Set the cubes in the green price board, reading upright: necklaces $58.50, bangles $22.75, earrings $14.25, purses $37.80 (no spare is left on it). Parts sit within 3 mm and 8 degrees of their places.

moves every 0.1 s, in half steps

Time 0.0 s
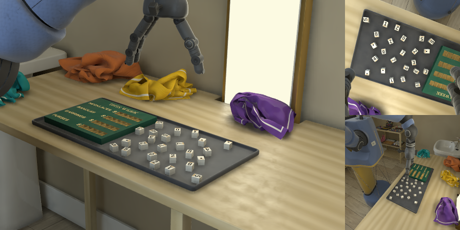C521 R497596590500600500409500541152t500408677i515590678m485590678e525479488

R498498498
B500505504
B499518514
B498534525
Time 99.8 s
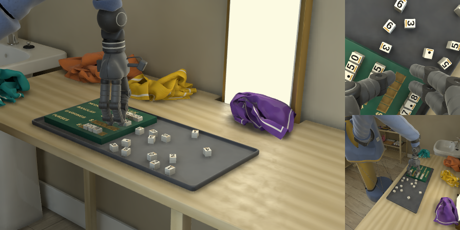C521 R469641613507600494473496404022t500477677i515521678m485522678e502491538

R579514525491500486500e506528538
R551508515495498489500
R518500506
hold
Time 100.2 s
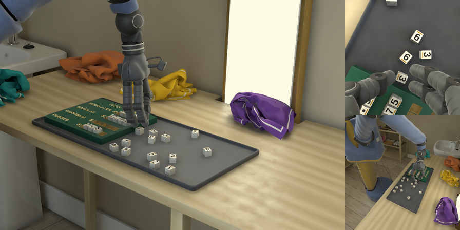C521 R482644617513599490473494404022t500477677i515521678m485522678e503494543

R498496498500500498500
R498498498
hold
hold
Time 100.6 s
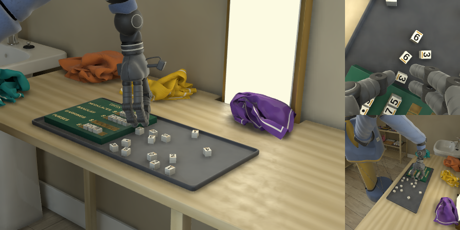C521 R482644617514598490473493404022t500477677i515521678m485522678e502494544

R498502498
R496510499
R496516499
R498518500
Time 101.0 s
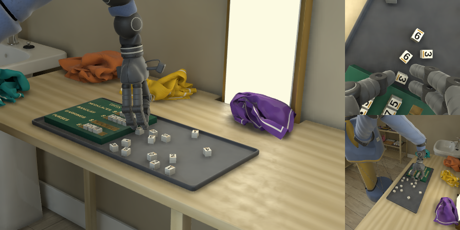C521 R481646617514598490473494404022t500477677i515521678m485522678e502495545

R500514498
R498508498
R498502498
hold
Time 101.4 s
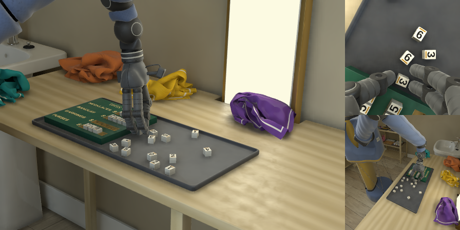C521 R481649617514598489473494404022t500477677i515521678m485522678e503496547

hold
hold
Rt500506500i500495500m500495500
hold
Rt500506499i500495500m500495500
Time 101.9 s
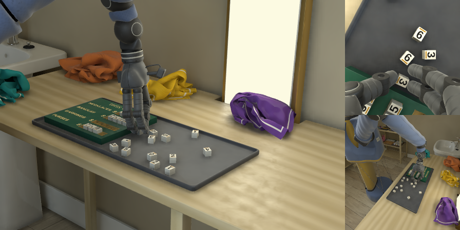C521 R481649617514598490473494404015t500481677i515518678m485519678e503496546

Rt500502499i500499500m500499500
Rt500503499m500498499
Rt500502499
R498494498t500503499i500499499m500497499
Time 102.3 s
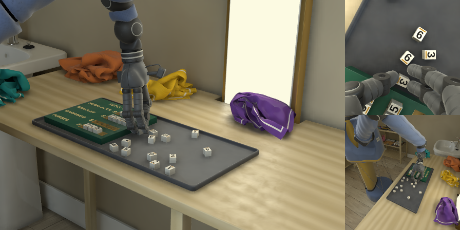C521 R481649617514598490473494404013t500482677i515517678m485519678e503496546

R498492498
R498484498m500496499
R498476498500502500500
R494470499500510500500
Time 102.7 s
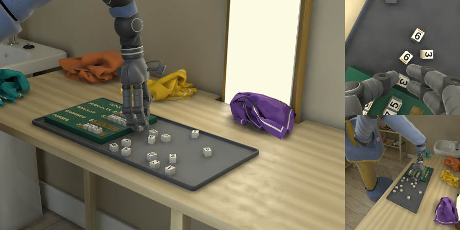C521 R481645617514599489472494404012t500482677i515516677m485519678e503495545

R485466499500526500500
R476468501500548500500
R467478501500568500500
R461488500500582500500e521536503
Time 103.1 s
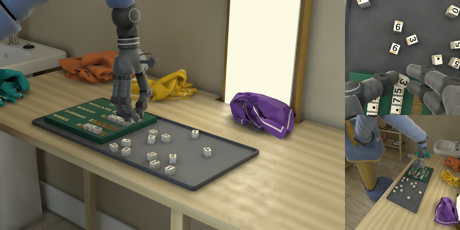C521 R476640617509599485436494423012t500482677i515516677m485518678e502494545

R457492501500592500500e530548497
R459496499500594500500e527542494
R457496499500592500500
R456498497500592502500
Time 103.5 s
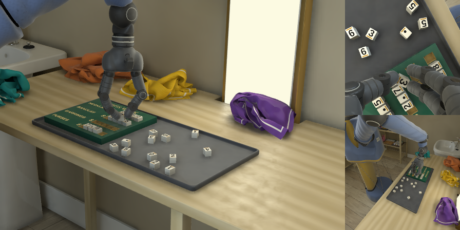C521 R467640617497599483402494482012t500482677i515516677m485518678e507501543

R456498497500592502500
R459498499500592502500e529542473
R459498499500590500500e530542471
R459498499500588502500e530542467
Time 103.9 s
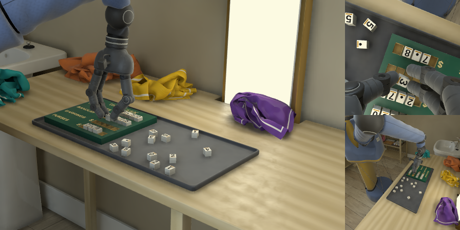C521 R458640617488599489412494548012t500482677i515516677m485518678e513508538

R459496499500588502500e527538465
R460496497500586502500e522536469
R458498497500584502500e520532471
R458498497500584502500e517530476
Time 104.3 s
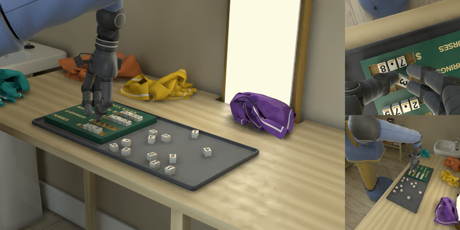C521 R450640617483599497451494587012t500482677i515516677m485518678e517515532

R459500499500584500500e516526482
R461502498500578500500
R463502498500572502500
R471502498502560502500
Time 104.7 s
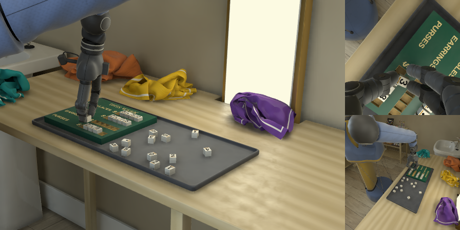C521 R442641617485599508514494599012t500482677i515516677m485518678e518517531

R479502498502544500500
R487500497500524500500
R494498499
R498498498500500502500
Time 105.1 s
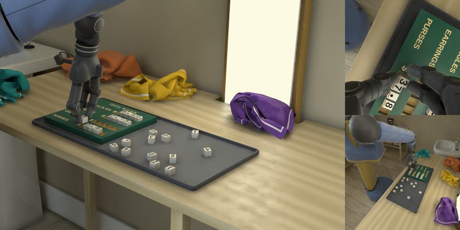C521 R440641617486598511529494595012t500482677i515516677m485518678e518517532

hold
hold
R498502498
R496508499
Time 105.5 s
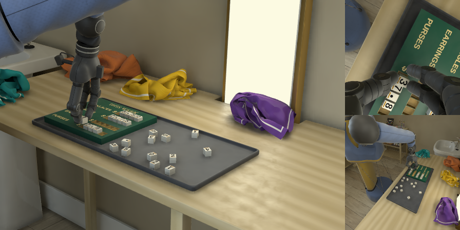C521 R440642617486598511529494596012t500482677i515516677m485518678e518518531

R496510499
R498510498
R500508498e504516501
R498506498e502514502
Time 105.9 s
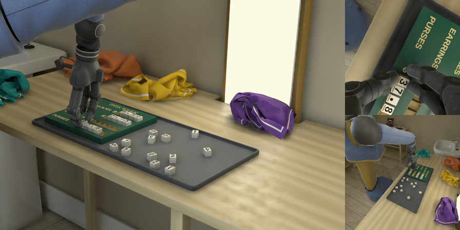C521 R440645617486598511529494596012t500482677i515516677m485518678e518519533

Re503510497
hold
hold
hold
Rt500501500m500498499
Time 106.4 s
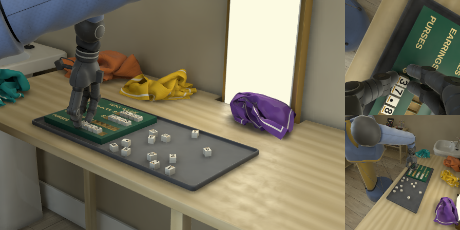C521 R440645617486598511529494596012t500482677i515516677m485519678e519519533

Rt500501500m500499500
Rt500499500i500502500m500501500
Rt500497500i500503500m500503500
Rt500496500i500504500m500504500
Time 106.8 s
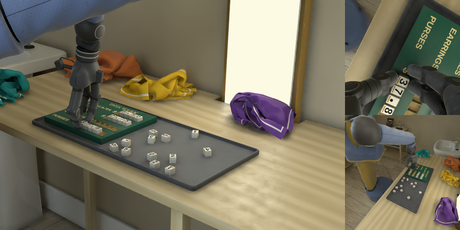C521 R440645617486598511529494596016t500480677i515518677m485520678e519520533

Ri500502500
Rm500501500
hold
R498494498
R498490498
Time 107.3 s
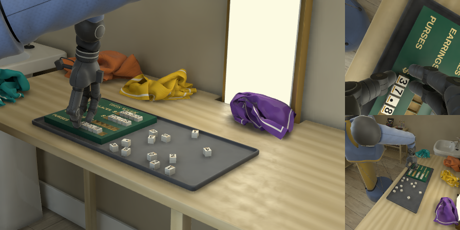C521 R440645617486598511529494596020t500478677i515519677m485522679e519519533

R498484498t500499500i500501501
R498476498i500502501
R505476493500500498500
R518484482497502497500
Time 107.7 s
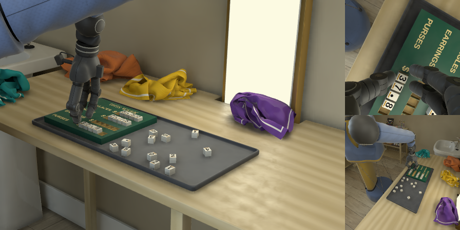C521 R440641617486598511529493596021t500477677i515520678m485522679e518518531

R536492467497506497500i500501500
R553494451497508495500e525530429
R567496440495510495500e527540416
R576496434494512493500e525544408
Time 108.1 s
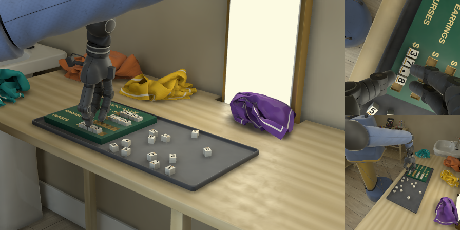C521 R452640607489599509534495594022t500477677i515521678m485522679e523523516

R579496431492514492500e524550407
R581498429492514492500
R582500428492514492500
R582502428492514492500
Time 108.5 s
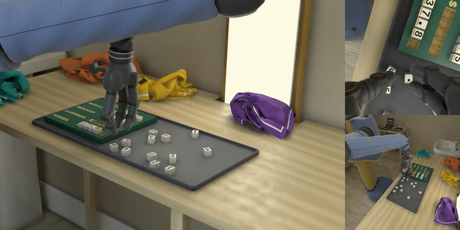C521 R470640592494600506543497590022t500477677i515521678m485522679e527535495

R570504437492512493500
R550506456492508493500
R532506470494506493500e498506474
R527504475495504495500e495494479
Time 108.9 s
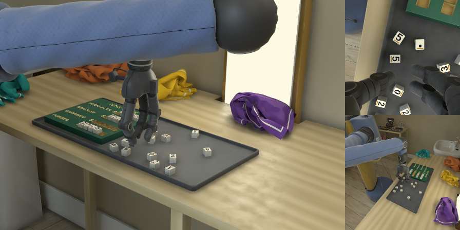C521 R481642583497600503549499587022t500477677i515521678m485522679e528545483

R527502474495504497500e496498472
R529508473497506497500e495500470
R526508478e494500475
R512502487e497502484
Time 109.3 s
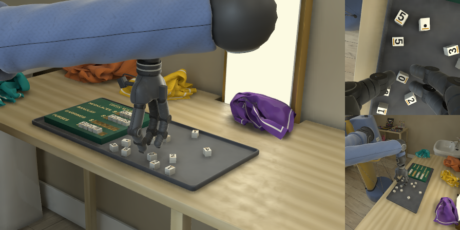C521 R488644577499600501552500585022t500477677i515521678m485522679e527544477

R499498496498500498500e502506498
Re502506502
hold
R498498500t500498500i500502500m500501500
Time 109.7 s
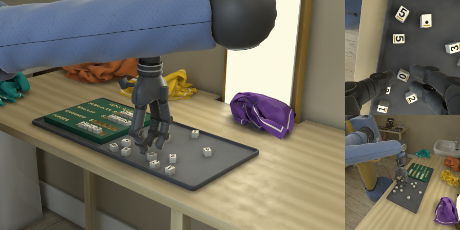C521 R489644576500600499552500585022t500477677i515521678m485522679e527543478

R498504500e500500500
R498510500502502498500i500502500e498492500
R498516500e498494500
R498516500500500500500e500496498
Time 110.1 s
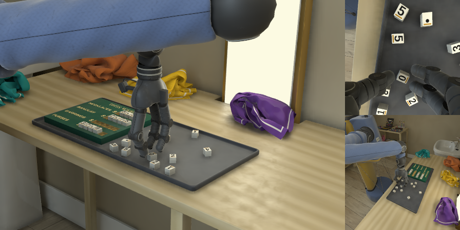C521 R489647576501600500553500585025t500475677i515523678m485523679e526539479

R500512498e499496496
R498506500e500498498
Re501504496
hold
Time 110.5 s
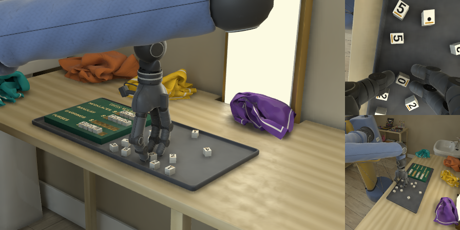C521 R489649576500600499553500585025t500475677i515523678m485523679e526536480

R498496498
hold
Rt500506500i500495500m500494500
hold
